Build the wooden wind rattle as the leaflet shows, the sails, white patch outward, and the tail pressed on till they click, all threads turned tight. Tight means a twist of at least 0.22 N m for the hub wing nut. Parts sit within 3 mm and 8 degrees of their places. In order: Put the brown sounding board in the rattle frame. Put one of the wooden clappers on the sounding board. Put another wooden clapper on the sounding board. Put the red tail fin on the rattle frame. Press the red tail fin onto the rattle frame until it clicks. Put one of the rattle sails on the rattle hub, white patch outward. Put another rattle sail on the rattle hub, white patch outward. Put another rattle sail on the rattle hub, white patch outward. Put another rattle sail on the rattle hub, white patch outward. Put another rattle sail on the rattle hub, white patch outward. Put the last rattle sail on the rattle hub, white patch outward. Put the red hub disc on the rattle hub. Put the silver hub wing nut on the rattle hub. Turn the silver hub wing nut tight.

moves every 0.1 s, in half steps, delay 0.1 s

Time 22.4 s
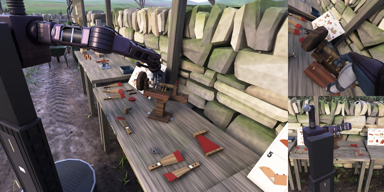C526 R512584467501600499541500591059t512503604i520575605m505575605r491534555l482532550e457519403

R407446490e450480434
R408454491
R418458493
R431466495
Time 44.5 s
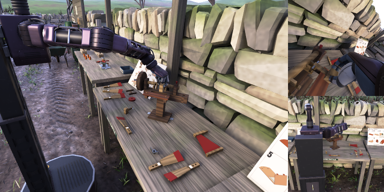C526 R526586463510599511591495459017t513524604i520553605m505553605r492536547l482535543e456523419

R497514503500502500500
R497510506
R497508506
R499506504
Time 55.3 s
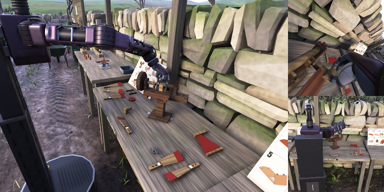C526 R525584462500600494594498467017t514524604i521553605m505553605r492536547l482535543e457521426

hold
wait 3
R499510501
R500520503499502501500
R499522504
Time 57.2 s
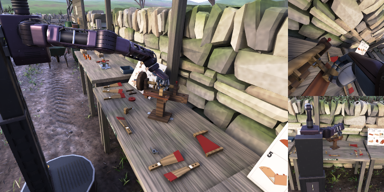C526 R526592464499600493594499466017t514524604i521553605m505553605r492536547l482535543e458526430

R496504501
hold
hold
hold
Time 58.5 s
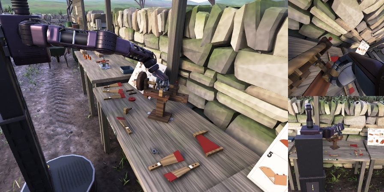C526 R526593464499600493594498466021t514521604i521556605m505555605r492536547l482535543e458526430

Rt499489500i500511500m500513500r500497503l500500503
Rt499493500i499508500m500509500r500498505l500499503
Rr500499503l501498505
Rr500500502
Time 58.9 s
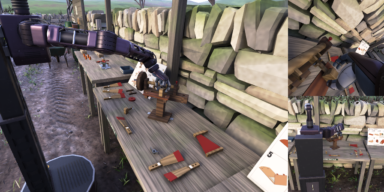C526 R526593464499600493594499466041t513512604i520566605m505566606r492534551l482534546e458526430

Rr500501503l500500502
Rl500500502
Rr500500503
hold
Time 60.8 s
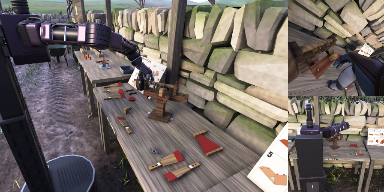C526 R496586467494600493599505486042t513512604i520566605m505566606r492533555l482533550e454519411

R399534519501460504500e493506479
R412532521501460501500
R429536524501460499500
R443542527501458499500
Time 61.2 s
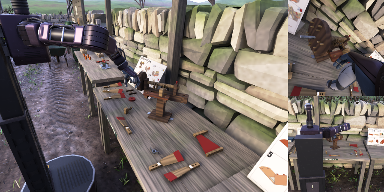C526 R478593470495600492599506513042t513512604i520566605m505566606r492533555l482533550e453521408

R456552532503458500500
R465564533503458503500
R475574538503460503500e507530524
R485578542504460501500e508532534
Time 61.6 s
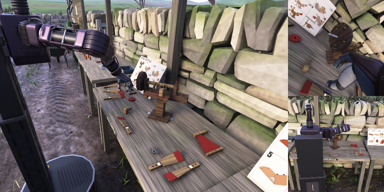C526 R470602475497600492593506537042t513512604i520566605m505566606r492533555l482533550e454525410

R492578547507460499500
R496578548508460500500
R502570545509464497500
R506558541509470497500
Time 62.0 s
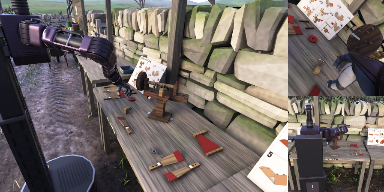C526 R468617484498600495579505560042t513512604i520566605m505566606r492533555l482533550e455532417

R505544534507478496500
R502528523506486497500
R501516513503492497500
R501508507501494499500
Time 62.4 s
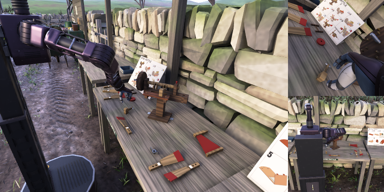C526 R470627491500600499568501573042t513512604i520566605m505566606r492533555l482533550e454540422

R500504506
hold
hold
hold
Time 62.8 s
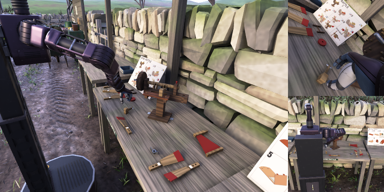C526 R470628491500600500566500575042t513512604i520566605m505566606r492533555l482533550e454540423

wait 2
R499520501
R499542501e493528510
R497558500e490540518
R499558501501500499500e487542515
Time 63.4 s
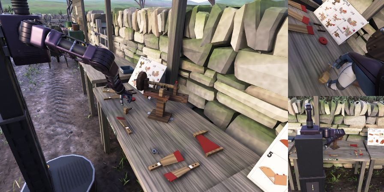C526 R470635491500600500567500575042t513512604i520566605m505566606r492533555l482533550e453545425

R499552501e486540514
R499540501e488532511
R497524500
hold
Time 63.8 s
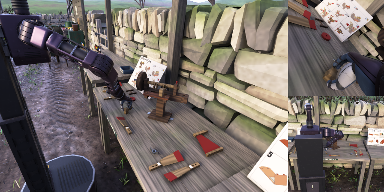C526 R470644492500600500566499575042t513512604i520566605m505566606r492533555l482533550e451551428

hold
hold
Rt500505500i500495500m500494500
hold
Rt500505500i500495500m500494500
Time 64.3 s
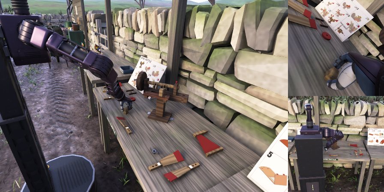C526 R470644492501600500566499575037t513514604i520564605m505564606r492533555l482533550e451551428

Rt500504500i500495500m500494500
Rt500504500i500495500m500494500
Rt500504500i500495500m500494500
Rt500504500i500495500m500494500
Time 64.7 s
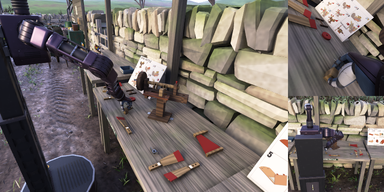C526 R470644491501600500566499575025t513519604i520557605m505556606r492533555l482533550e451551427

Rt500499500i500495500m500499499
Rt500501500i500499500m500498499
Rt500510498i499496499m500495498r500501499l500500499
Rt502520495i499494498m500491497r500500498l500500498
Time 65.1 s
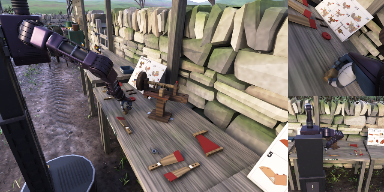C526 R470644492501600500566499575023t513519605i520555606m505554605r492534555l482533550e451551428

Rt502525492i499490496m499489495r500500497l501500498
R499486501l501500498
R499464501i498489496m499487495r500500498l501500498
R494438500r500500498
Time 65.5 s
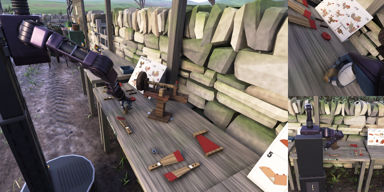C526 R470641492501600500567499575020t513521604i520555605m505554605r492533552l483533547e452549427

R486414497499502499500r500500498l500500498
R466406491496504496500e516434468
R438410482490506493500m500488495r500500498l500500498
R423414475486506491500
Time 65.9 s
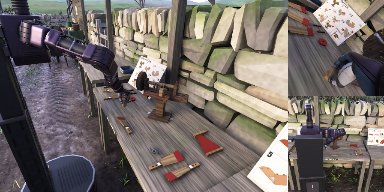C526 R466626490503600499568499573020t513521604i519555605m505554606r492533551l482533546e454541422

R423410469483506491500
R444400465483502494500r499501498l500501499
R471392464482500498500e502430473
R502390465482496504500
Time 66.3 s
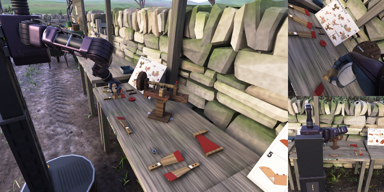C526 R454605482508599487570504571020t513521604i519555605m506554606r492534548l482534544e455529415

R529392469481492510500
R550394471486490514500i499489497r500501499l500501499
R564400474491490517500
R574406476495490518500
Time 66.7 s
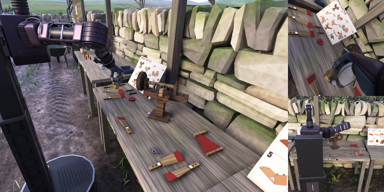C526 R460587477502598478566515574020t513521604i519555605m506554606r491535547l482535543e453517408

R584412480500490523500
R594424482504488521500
R604442483511486517500
R611466482514482509500
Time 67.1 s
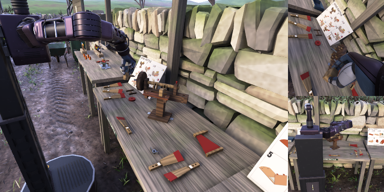C526 R480570472489597480556523580020t513521604i520554605m506554606r492535547l482535543e449509401

R615492481518480499500e507514510
R611516482521478490500e511524517
R605532482523480483500
R587546486520482483500
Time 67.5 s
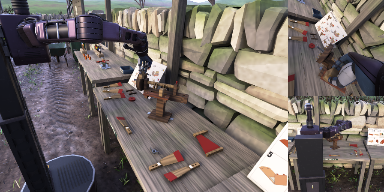C526 R500571470492599491546512588020t513521604i520554605m506554606r492535547l482535543e451511403

R560558490514488486500
R531558495509492492500
R510546499
R499528499
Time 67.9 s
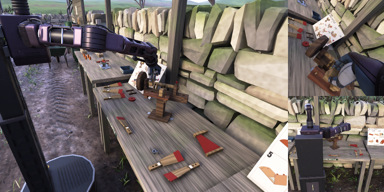C526 R511582468500600500540500592020t513521604i520554605m506554606r492535547l482535543e453521407

R496516501
R496508501
hold
hold
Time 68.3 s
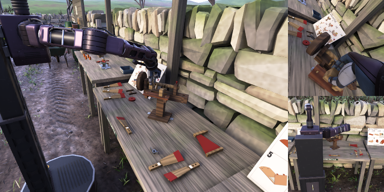C526 R511585468500600500540500592020t513521604i520554605m506554606r492535547l482535543e453522408

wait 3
R497506503500496497500
R498514507501492496500
R498518507501492496500
R498518507
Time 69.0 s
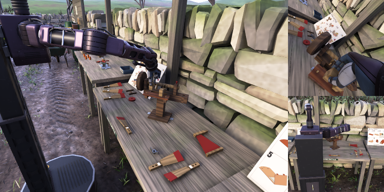C526 R511586469502600500537499593020t513521604i520554605m506554606r492535547l482535543e453524408

R499514504
R499512504
R499508504
R500506506
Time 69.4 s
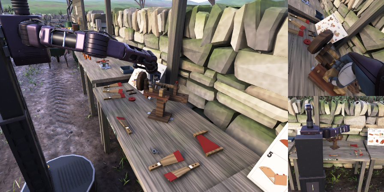C526 R512589470502600501536498593020t513521604i520554605m506554606r492535547l482535543e454526410

R497506506
R496506504
R496504501
R499504499
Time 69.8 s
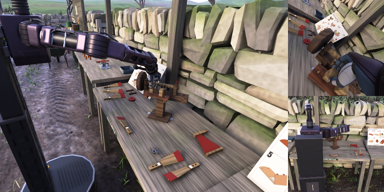C526 R512591470502600501536499593020t513521604i520554605m506554606r492535547l482535543e454526411

R499504499
R497506500
R496508501
R496508501
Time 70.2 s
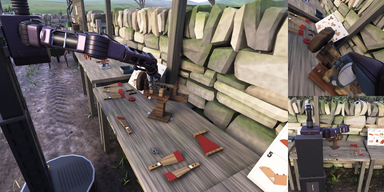C526 R512592470502600501536499593020t513521604i520554605m506554606r492535547l482535543e454527411

R497506500
R497504500
hold
hold
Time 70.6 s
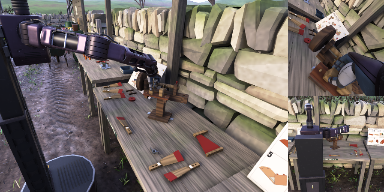C526 R512594470502600501536498593020t513521604i520554605m506554606r492535547l482535543e454528411

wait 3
Rt500512497i500495499m499494498
Rt500499500i500499500m500499500
Rt500498500i500502500m500502500
Rt500496500i500504500m500504500
Rt500494500i500508500m500510500r500500501l500500501
Rt500495500m500508500r500499505l500500503
Rt500499500i500504500m500505499r500499504l500499503
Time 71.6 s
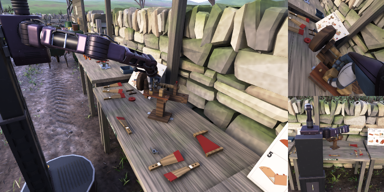C526 R512594470502600501536498593032t513515605i520560606m505560606r492535548l482535543e454528411

Rl501498505
Rt500502500r500500502l500499503
hold
Rr500500502l500500501
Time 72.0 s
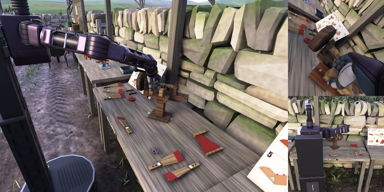C526 R512594470502600501536498593035t513515604i520563606m505563605r492534552l482534548e454528411

Rr500500502
hold
Rr500500502l500500501
R497486500e503490500
R497464500e497474491
R494438500l501499501
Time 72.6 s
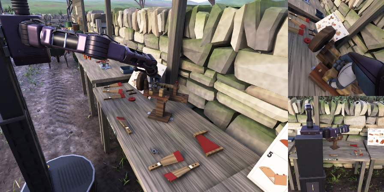C526 R512591470503600501536498593035t513516605i520563606m505563605r492534555l482533549e454526411

R489416500500498497500
R465430492499496496500
R430478482497496491500
R400526471496494487500
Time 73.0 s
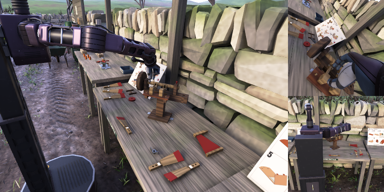C526 R506580468506600500534498594035t513516605i520563606m505563605r492534555l482533550e451519402

R390548467496492484500
R390556467496490484500
R392560466496490484500
R397566463496490484500
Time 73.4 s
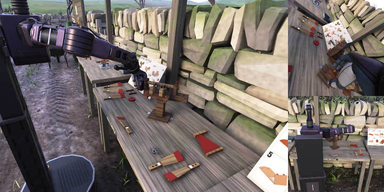C526 R488589462515599498529497596035t513516605i520563606m505563605r492534555l482533550e444520390

R402572459495488483500
R412576455493488481500
R420580452493488479500
R433582451493488479500
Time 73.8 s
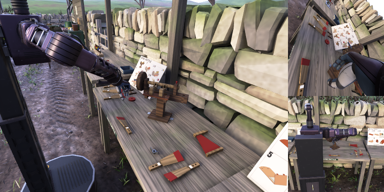C526 R469605452529596496521498598035t513516605i520563606m505563605r492534555l482533550e434525379

R449586447493486476500
R467584446493486476500
R482578450493488479500
R492566460495490483500
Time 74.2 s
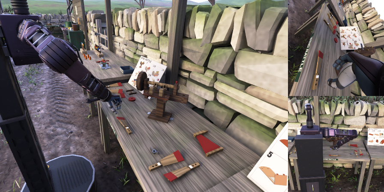C526 R462619442542591495513499599035t513516605i520563606m505563605r492534555l482533550e432529377

R499550470496492487500
R502532482499494490500
hold
hold
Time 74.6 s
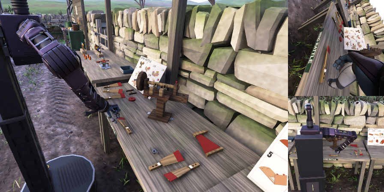C526 R462628436550587496508499600035t513516605i520563606m505563605r492534555l482533550e433534379

R500498503
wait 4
R503500503
hold
hold
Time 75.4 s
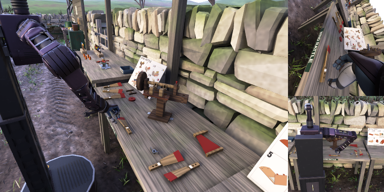C526 R463628436550587496508499600035t513516605i520563606m505563605r492534555l482533550e433534379

hold
hold
B500498501
B501493504
B503486508
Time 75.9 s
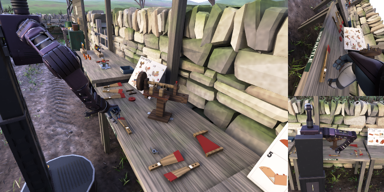C526 R463628436550586496508500600035t513516605i520563606m505563605r492534555l482533550e434534379

B504480512
B505475515
B505470518
B506464521
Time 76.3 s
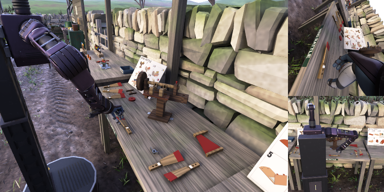C526 R471629434550587498504499600035t513516605i520563606m505563605r492534555l482533550e445534375

B507459524
B509454527
B510451529
B511447531
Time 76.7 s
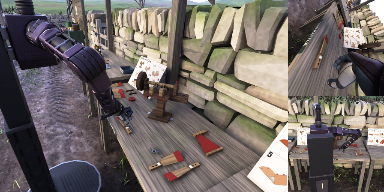C526 R485628431550586502497499600035t513516605i520563606m505563605r492534555l482533550e464534370

B511444533
B511442535
B512441536
B512440536
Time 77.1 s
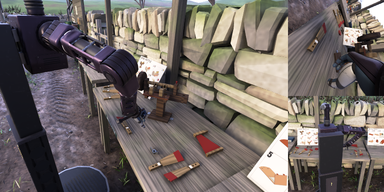C526 R502629429550586506488499599035t513516605i520563606m505563605r492534555l482533550e484534367

B512439536
B512439536
B512440536
B512442534
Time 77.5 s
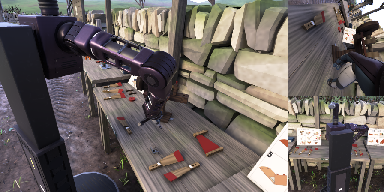C526 R527629428549587512476499597035t513516605i520563606m505563605r492534555l482533550e520534364

B511443533
B511446532
B510449531
B509452529
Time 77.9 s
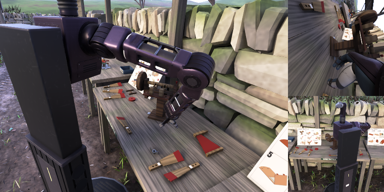C526 R547629430547587517467499594035t513516605i520563606m505563605r492534555l482533550e545534365

B508456526
B507461523
B506466520
B506471518
